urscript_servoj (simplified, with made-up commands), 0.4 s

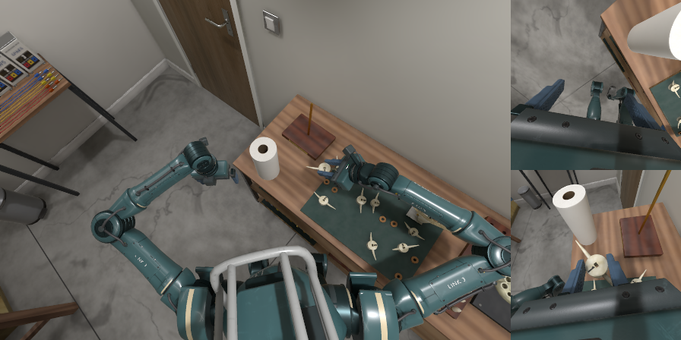R joints 112 66 -105 120 -76 42 -5, 466 -148 224, 41 62 -67, 83 -56 0, 39. L joints 118 50 -98 106 111 -98 57, 418 214 253, 0 0 -100, 0 -100 0, 110. Torso joints 252. Base. Camera 146 -31 1032, 36 14 -92, 3 -99 -14
right: servoj([1.9543, 1.1563, -1.8393, 2.1013, -1.3296, 0.7277, -0.0878])
right: rq_move(165)
left: servoj([2.0598, 0.8666, -1.7041, 1.8576, 1.9417, -1.7126, 0.9961])
left: rq_move(0)
set_torso([0.252])
set_base([0.000, 0.000, 0.0000])

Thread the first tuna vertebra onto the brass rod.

right: servoj([2.0600, 0.9455, -1.8754, 1.9787, -1.6033, 0.7631, 0.4506])
right: rq_move(176)
left: servoj([2.0604, 0.8661, -1.7038, 1.8564, 1.9426, -1.7136, 0.9959])
set_base([0.000, 0.000, -0.0002])
